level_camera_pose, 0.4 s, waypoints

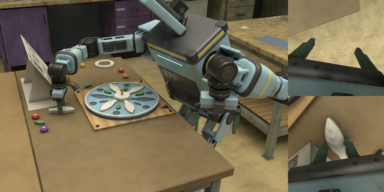R -393 813 1446, -3 100 9, -2 9 -100, 44. L 238 593 931, 0 100 0, 99 0 -13, 110. Base. Camera 835, 1 46 89, 100 -1 0
R402703611497600509498509400044 L559648483500600500599500487110 B500500500

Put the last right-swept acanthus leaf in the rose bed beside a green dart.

R404685611501600501511501401039
